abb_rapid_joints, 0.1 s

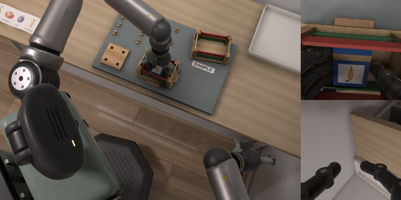R joints 127 45 -128 133 -74 -40 41, 574 -283 236, 76 -22 -62, -37 63 -68, 27, tips 0 -23 145, 23 102 129, 0 21 146, -23 102 129. L joints 111 38 -126 113 -64 7 -73, 482 213 73, -1 1 -100, 58 -81 -1, 54, tips 0 37 144, 23 -35 147, 0 -35 147, -23 -35 147. Torso joints 727. Base. Camera 204 -191 1235, 15 25 -96, 86 -52 0
T_ROB_R: MoveAbsJ [126.9,44.9,-128.1,133.3,-74.1,-40.0,41.0], vmax, fine, tool0;
T_ROB_R: g_MoveTo 26.6;
T_ROB_R: Set_thumb [0.0,-23.4,145.1];
T_ROB_R: Set_index [23.0,102.5,128.9];
T_ROB_R: Set_middle [0.0,21.0,146.2];
T_ROB_R: Set_ring [-23.0,102.5,129.1];
T_ROB_L: MoveAbsJ [110.9,38.1,-125.9,112.6,-63.5,6.8,-73.4], vmax, fine, tool0;
T_ROB_L: g_MoveTo 53.7;
T_ROB_L: Set_thumb [0.0,36.7,144.5];
T_ROB_L: Set_index [23.0,-34.8,146.6];
T_ROB_L: Set_middle [0.0,-34.7,146.6];
T_ROB_L: Set_ring [-23.0,-34.7,146.7];
Set_torso [726.9];
Set_base [0.0,0.0,0.0];

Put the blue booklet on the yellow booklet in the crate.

T_ROB_R: g_MoveTo 26.8;
T_ROB_R: Set_thumb [0.0,-23.5,145.0];
T_ROB_R: Set_index [23.0,102.1,129.3];
T_ROB_R: Set_middle [0.0,21.0,146.1];
T_ROB_R: Set_ring [-23.0,102.1,129.3];
T_ROB_L: MoveAbsJ [111.6,38.3,-125.5,113.0,-64.1,7.5,-73.2], vmax, fine, tool0;
T_ROB_L: g_MoveTo 56.9;
T_ROB_L: Set_thumb [0.0,37.7,144.5];
T_ROB_L: Set_index [23.0,-35.7,146.7];
T_ROB_L: Set_middle [0.0,-35.7,146.7];
T_ROB_L: Set_ring [-23.0,-35.7,146.7];
Set_base [0.2,0.0,0.0];
